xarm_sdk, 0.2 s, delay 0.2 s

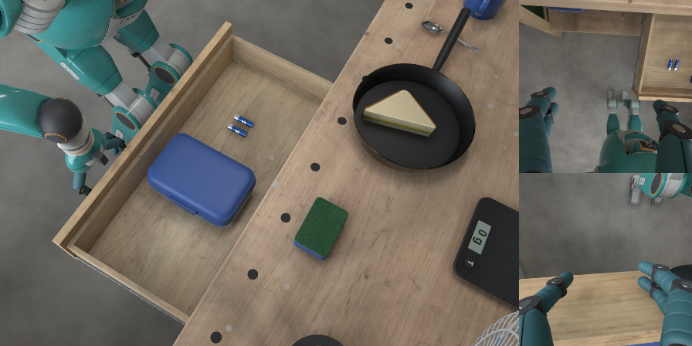R 343 -410 57, 1 7 -100, -1 100 7, 88, tips 0 -53 146, 12 52 146, -12 53 146. L 482 188 355, 0 0 -100, 0 -100 0, 126, tips 0 75 145, 12 -74 147, -12 -74 147. Camera 804 -625 976, -18 38 -91, 87 50 4
right.set_servo_cartesian([342.6, -409.8, 56.5, 175.9, 0.7, -179.5])
right.set_gripper_position(594)
right.move_thumb(0.0, -53.1, 145.5)
right.move_index(11.5, 51.7, 146.4)
right.move_middle(-11.5, 52.6, 146.2)
left.set_servo_cartesian([482.2, 187.8, 354.8, 180.0, 0.0, 0.0])
left.set_gripper_position(850)
left.move_thumb(0.0, 75.1, 145.4)
left.move_index(11.5, -74.0, 146.6)
left.move_middle(-11.5, -74.0, 146.5)

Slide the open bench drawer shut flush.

right.set_servo_cartesian([411.2, -410.0, 50.9, 177.0, 14.2, -180.2])
right.set_gripper_position(593)
right.move_thumb(0.0, -53.6, 145.5)
right.move_index(11.5, 52.5, 146.3)
right.move_middle(-11.5, 52.4, 146.2)
left.set_servo_cartesian([482.2, 187.9, 354.7, 180.0, 0.0, 0.0])
